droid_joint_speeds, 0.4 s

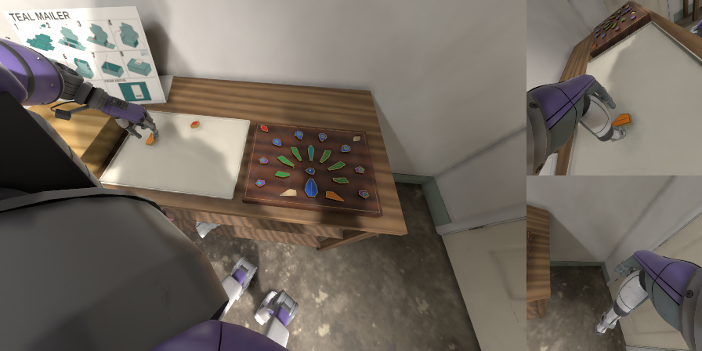R joints 115 93 -62 130 -100 85 -134, 402 -359 342, 1 0 -100, 99 -17 1, 96, tips 15 -12 123, 21 106 124, 4 106 125, -13 107 122. L joints 101 99 -124 60 163 -64 -121, 222 616 41, 0 0 -100, -69 73 0, 27, tips 15 -18 125, 15 -76 125, 7 -43 75, -10 -40 66. Torso joints 431. Base. Head 37 62. Camera 138 39 514, 38 29 -88, 61 -79 0

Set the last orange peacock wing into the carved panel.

[0.00, 0.00, 0.00, 0.00, 0.00, 0.00, 0.00, 0.00, 0.000, 0.000, 0.000, 0.000, 0.000, 0.000, 0.000, 0.000, 0.000, 0.000, 0.000, 0.000, 0.00, 0.01, -0.02, 0.02, 0.03, 0.05, 0.01, 0.77, 0.000, -0.011, 0.001, 0.001, 0.008, 0.001, 0.000, 0.000, 0.000, 0.000, 0.000, 0.000, 0.000, 0.000, 0.000, 0.000, 0.00, 0.00]
